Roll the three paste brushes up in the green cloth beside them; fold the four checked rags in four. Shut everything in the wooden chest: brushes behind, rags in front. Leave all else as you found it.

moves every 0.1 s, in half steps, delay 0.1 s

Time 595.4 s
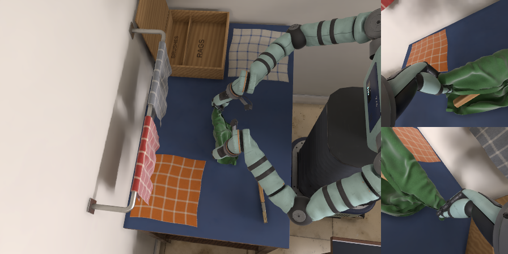C566 R501823408500600500400500495000t510538605i518535603m505548609e577785463 L502823360518595526590474534000t513468606i518457606m504461606e563787300

hold
hold
hold
hold
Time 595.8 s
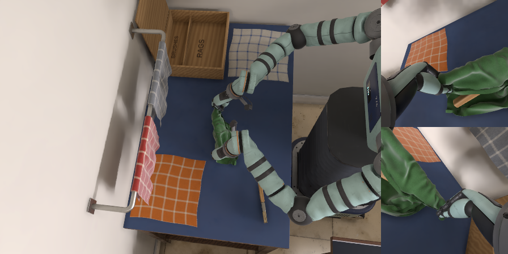C566 R502823408500600500400500495000t510538605i518536603m505548609e577785463 L502824360517595526590474534000t513468606i518457606m504461606e563787300

hold
hold
hold
hold
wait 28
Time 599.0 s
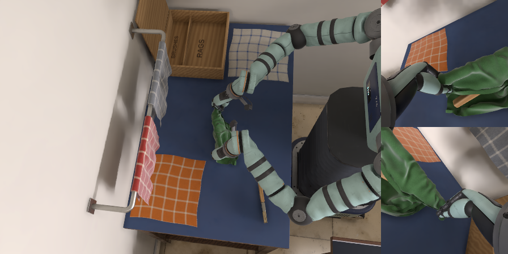C566 R502823408500600500400500495000t510538605i518536603m505548609e577785463 L502824360517595526590474534000t513468606i518457606m504461606e563787300

hold
hold
hold
hold
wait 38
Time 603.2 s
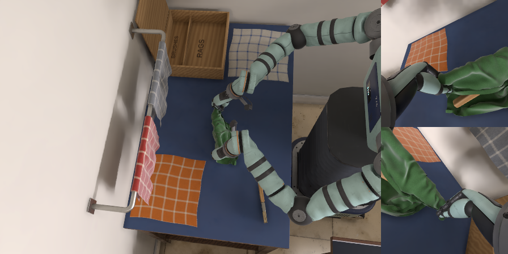C566 R502823408500600500400500495000t510538605i518536603m505549609e577785463 L502824360517595526590474534000t513468606i518457606m504461606e563787300

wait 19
L501498496502500502500
L501498496504500503500
L503496496509502507500
L505496495516504512500
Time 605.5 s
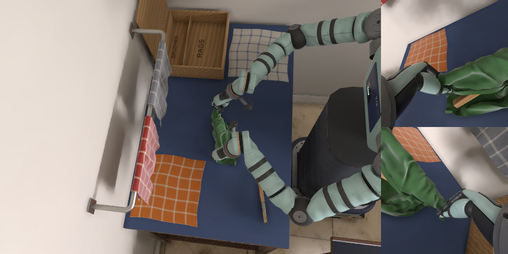C566 R502823408500600500400500495000t510538605i518536603m505549609e577785463 L502824361516595528591475533000t513468606i518457606m504461606e565788298

L505498495518504514500
L505496495518504514500
L505496495520504514500
L505498495520504514500
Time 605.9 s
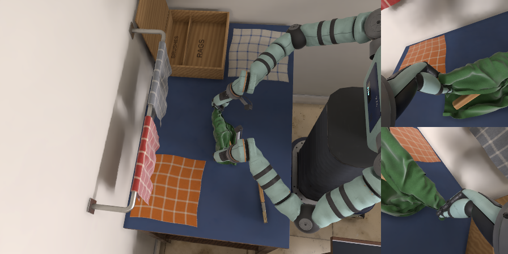C566 R502823408500600500400500495000t510538605i518536603m505548609e577785463 L502824361508591541594480527000t513468606i518457606m504461606e571792292

L505498495520504514500
L505498495520504516500
L505498495520504516500
L505498495520504514500
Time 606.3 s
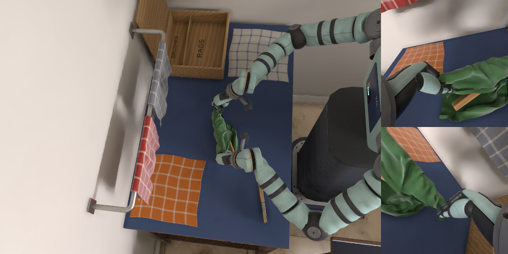C566 R502823408500600500400500495000t510538605i518536603m505548609e577785463 L503824360500584554597487521000t513468606i518457606m504461606e577796287

L506498497520504514500
L506498497520504514500
L504498498520504514500
L504496498518504514500
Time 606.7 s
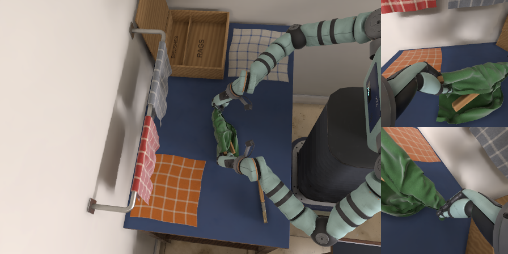C566 R502823408500600500400500495000t510538605i518536603m505548609e577785463 L503824361494575566598493516000t513468606i518457606m504461606e583799284

L506492497516502512500
L506488499513502508500
L504484501507502505500
L504480503
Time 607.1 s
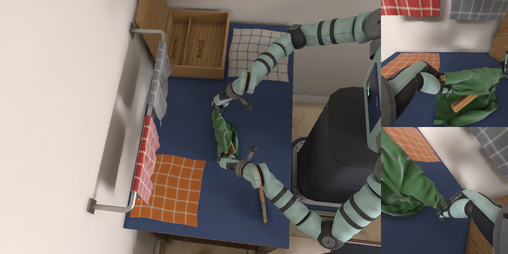C566 R502823408500600500400500495000t510538605i518536603m505548609e577785463 L504822361490568573599499514000t513468606i518457606m504461606e587800283

L504476503
L504476503
L504476503
L505474505
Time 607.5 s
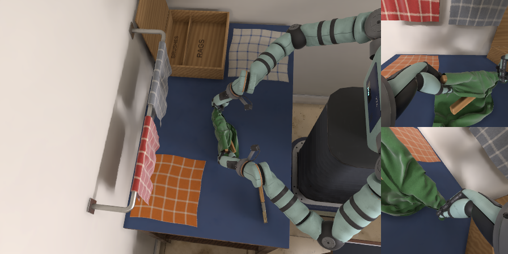C566 R502823409500600500400500495000t510538605i518536603m505548609e577785463 L504817362490567573599500514000t513468606i518457606m504461606e586800282

L505474505
L504474503
L504476503
L504476503
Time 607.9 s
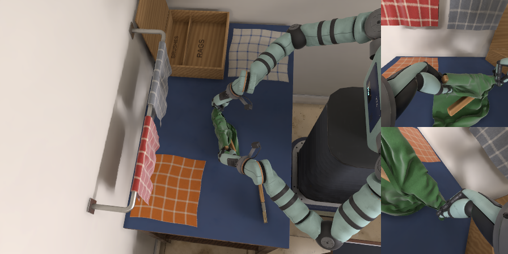C566 R502823409500600500400500495000t510538605i518536603m505548609e577785463 L505813363490567573599500514000t513468606i518457606m504461606e584799282

L502482502
L502486502
hold
hold
